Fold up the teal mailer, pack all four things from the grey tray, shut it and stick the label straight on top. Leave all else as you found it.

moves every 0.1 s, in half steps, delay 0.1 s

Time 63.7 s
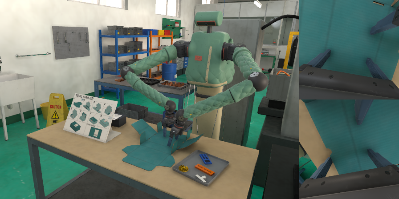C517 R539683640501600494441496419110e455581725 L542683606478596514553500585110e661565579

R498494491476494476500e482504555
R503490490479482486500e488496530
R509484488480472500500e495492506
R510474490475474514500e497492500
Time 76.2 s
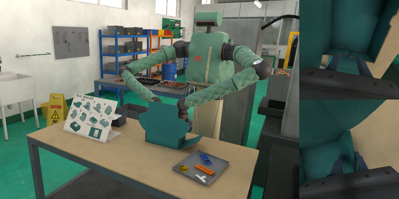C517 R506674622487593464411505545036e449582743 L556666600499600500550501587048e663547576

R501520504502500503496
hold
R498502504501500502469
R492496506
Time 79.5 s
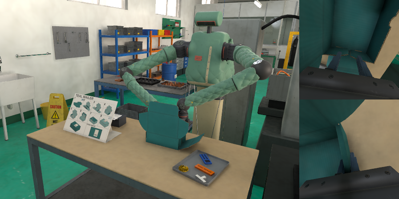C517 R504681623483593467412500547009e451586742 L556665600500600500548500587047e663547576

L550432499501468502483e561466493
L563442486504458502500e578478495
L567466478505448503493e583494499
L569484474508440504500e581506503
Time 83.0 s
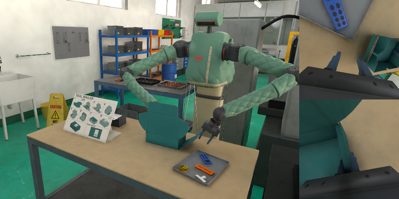C517 R504681623483593467412500547009e451585742 L589666583464592518419460543060e719556583

L449466529502500503500
L442468533e445494482
L436474535498500497500
L436482535496500495509
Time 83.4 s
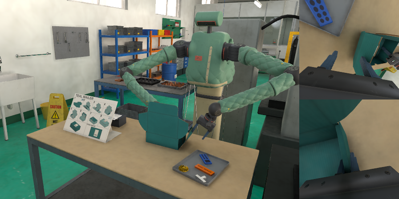C517 R504681623483593467412500547009e451585742 L580660587460590520421455542070e714555582

L439488532494500499500
L441492528492500503500
L443502524487500505500e441510490
L442512520481500508505e440514491
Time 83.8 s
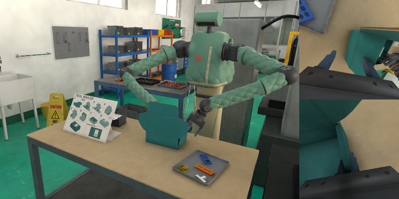C517 R504681623483593467412500547009e451586742 L566657594461591517420458543079e703555579

L445522517475500507500
L451530515473498501492
L464534513471496495500
L478538507471496489479
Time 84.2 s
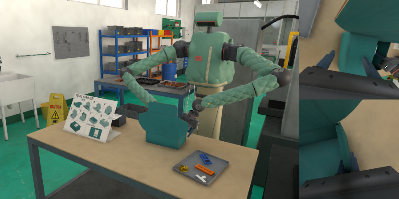C517 R504681623483593467412500547009e451586742 L555661597458591502421462549083e692559578

L490542503472494484500
L496540498471490479485e427520501
L499538498473490478500e426516502
L503538498477490480487e428518505
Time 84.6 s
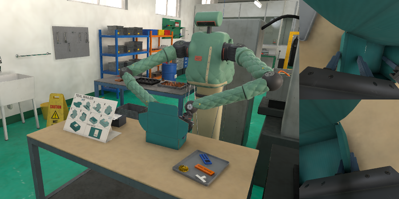C517 R504681623483593467412500547009e451586742 L552669598468593482416480551048e680564578

L509534498482490481500
L506532501488492484495
L506528501495496491497
L502524503500500497496
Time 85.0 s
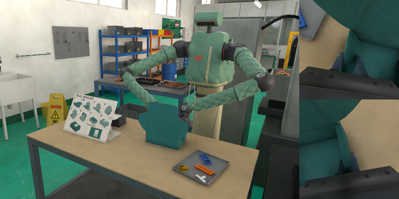C517 R504682623483593468412500547009e451585742 L553674597480593468412497547034e669566578

L504514502
L506504498500500500466
L510494497
L513492495
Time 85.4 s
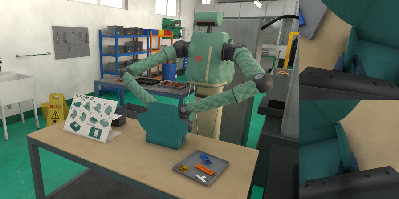C517 R504682623483593468412500547009e451585742 L554677597483593468412500547026e669567579

L513492495
hold
hold
hold
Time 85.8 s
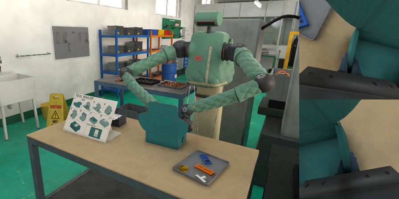C517 R504682624483593468412500547009e451585742 L556677596483593468411500546009e671567579

L501498502500500500500
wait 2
L501504502
L501512502
L501518502
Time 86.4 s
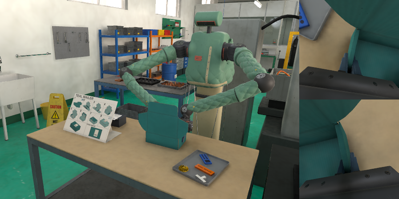C517 R504682624483593468412500547009e451585742 L556677596483593467411500547009e671566579

L501524502
L501528502e485514504
L501532502
L501532502
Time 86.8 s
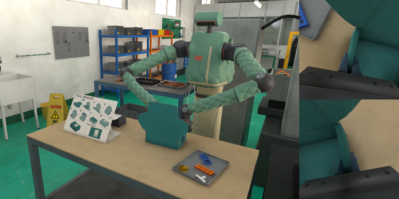C517 R504682624483593468412500547009e451585741 L556677596483593467412500547009e670567579

L501534502
L501532502
L501532502
hold
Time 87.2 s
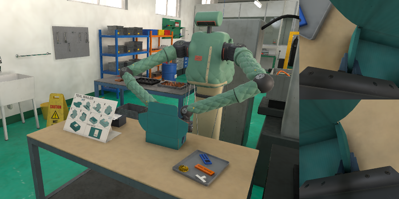C517 R504682624483593468412500547009e451586741 L556679596483593467412501547009e670568579

hold
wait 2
R501506502 L498510501
R504498502498500501500 L497498502498502501500
R510496510498506501500e502502496 L497496502498506501500
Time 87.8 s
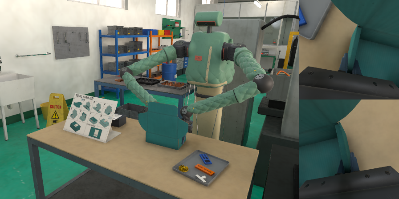C517 R504682624483593468412500547009e451586741 L556680596483593467411501546009e670568579

R516494520497510500500e503504500 L498494504498510501500
R525494529497514500500e505510503 L502494506498514501500
R526494530497514500510 L503494508498516501510
R522496521498510501503 L503496508500510500503
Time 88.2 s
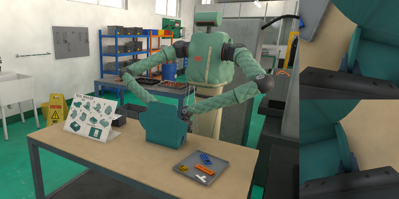C517 R505682627481593469415500553009e451586743 L555679596481593468415501552009e671567579

R512496509500504500521 L502498503500502500513
R503490498500498500500 L504500499
R501484494 L504500499503498500500
R500484497 L504498499
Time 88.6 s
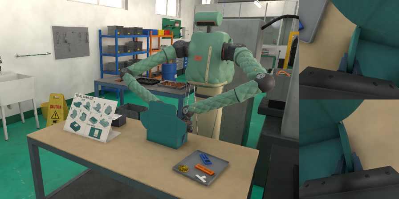C517 R508681629479593469417500556030e451587744 L556679597480593469417501556020e671566579

R501488502 L503494500
L502494503
hold
hold
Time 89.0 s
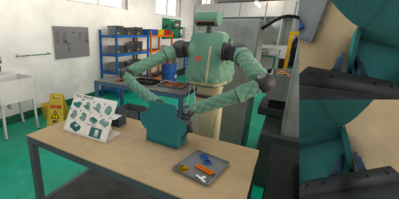C517 R508678629479593469417500555030e451586744 L556679597480593470417500555030e672566578

hold
R503498500
L503498500
L506500501
L507500499
hold
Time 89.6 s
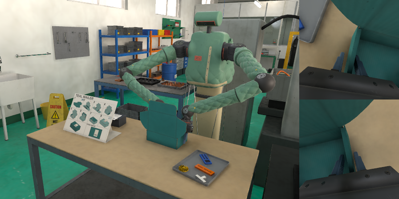C517 R508679629480593469417500555030e451586744 L556679596480593470417500555030e672566578

hold
hold
R511456514 L510456515e501478494
R521412530e482464509 L519416528e514454489
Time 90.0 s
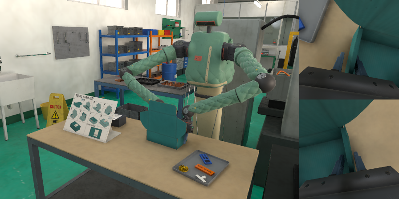C517 R508678629479593469417500555030e451586744 L556679596480593470417500555030e672566579

R524384537500498500500e477452516 L527390535e523442487
R521388537499492498504e479452522 L533398533502500499505e528448491
R508392529490478497500e473448544 L554410514505500496500e550448496
R493396521484460495508e470438569 L582422492508500494512e582444497
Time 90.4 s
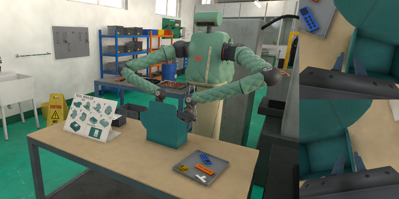C517 R512656636482593467415502552030e446578749 L562658603480593470417500555030e678556576

R481408515478448494500e471436589 L609446471511500491500e606448503
R476416508475440494505e476436592 L618460456515498490508e617454513
R473420508475438494500e482438590 L616470440517490492500e616462519
R473422508474438493504e487438584 L607472429517482492508e603470521
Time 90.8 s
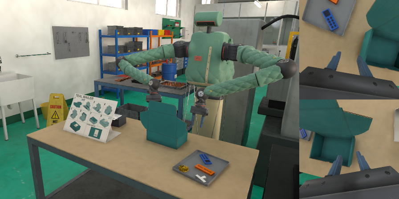C517 R509640638498587451403509522043e440564767 L580648598485596477417500555050e699545577

R475430507477442493500 L582478426513476495500e573482519
R474438503477446493500 L561482425510472497506e550488515
R472448494479450493500 L541488430509470498500e527494509
R473462485479454493500 L527492441506472498500e510496503
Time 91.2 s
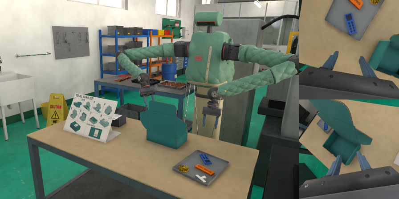C517 R503625639527577442404514475047e438552783 L599644581492598485408498539064e718539581

R474466480481456495503 L520490444504474499506
R473476473481458495500e502524483 L515492451503474500500
R472482461481458495500e505548468 L510490451503474500500
R470494455481456495500e507564451 L507492451503474500506
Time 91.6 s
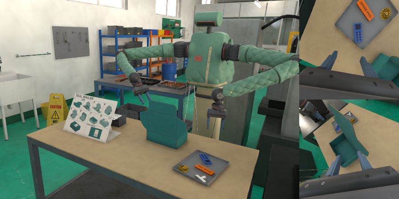C517 R496619634547567443417512445050e438550785 L602642570495599487402498521070e722538582

R464500444479450496500e509570427 L503492449503470500500
R460498435478446494500e511566407 L497490447504466499505
R472498451482460494500e511552420 L490490445506464501500
R490498477e507528454 L481490446504464502506
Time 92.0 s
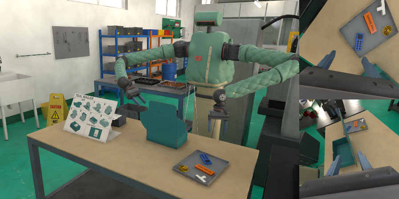C517 R488619622568558455442505419050e440562774 L602641559498599489400498498081e720538582

Re502508483 L476488453504464502500
R505492506498500501500 L468486459503464500506
R504494505498500501500 L460488462503462500500
L450490463506462501505
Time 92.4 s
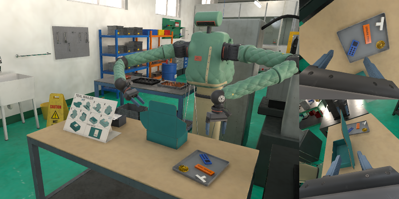C517 R488619621570556456445504417050e440564770 L596639549500600492404497472093e713538580

L443492466506462501500
L437490468504464502506
L435490472503464500500
L435486472503464500506e409510487
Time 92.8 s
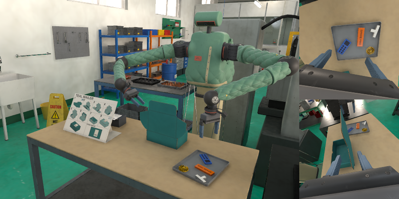C517 R488619620570556456445504417050e440565770 L583638541501600496415498447104e701540577

L435486475504464502500e411508491
L438486475504464502500
L458496485503474500500
L482502494
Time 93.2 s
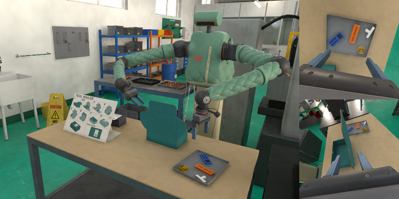C517 R488619621570556456445504417050e440564770 L570636536501600500431501428110e686541575

L500504497
hold
hold
hold
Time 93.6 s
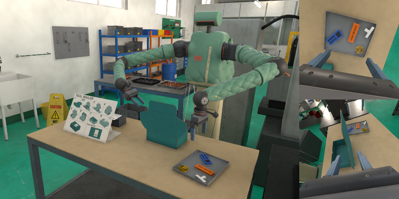C517 R488619621570556456445504417050e440564770 L568637535501600500433501426110e683542575

hold
hold
L520526515500518500488
L537556532500538500477
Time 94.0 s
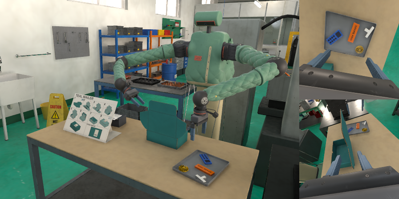C517 R487619621570556456445504417050e440564770 L568637536501600500432500427110e683542575

L548572539500548500500e515536503
L547570537501550502468e519532505
L545570538501548502500e514532505
L545570538500548500489
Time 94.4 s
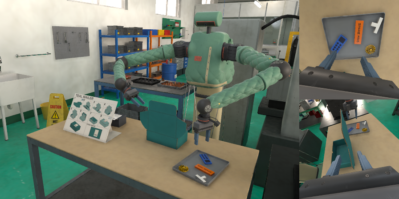C517 R488619621570556456445504417050e440565770 L577652543501600500412500453074e689546576

R501498502 L544570537500548500500
L541574536500546500500
L531572527500532500500
L521570517500518500500e484542505
